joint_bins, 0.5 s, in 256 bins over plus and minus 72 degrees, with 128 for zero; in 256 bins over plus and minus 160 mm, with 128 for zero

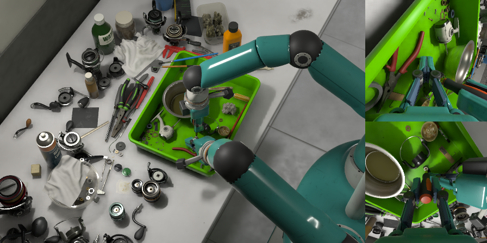R joints -19 54 76 -23 58 -16, 565 -41 102, 0 0 -100, -75 66 0, 20. L joints -15 58 116 10 -38 -131, 572 -12 23, 68 -31 -66, 50 -46 73, 0. Torso joints 491. Camera 132 734 1658, 26 -42 -87, -87 -49 -3

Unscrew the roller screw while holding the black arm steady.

127 129 127 128 128 233 1 128 128 128 128 128 128 0 128
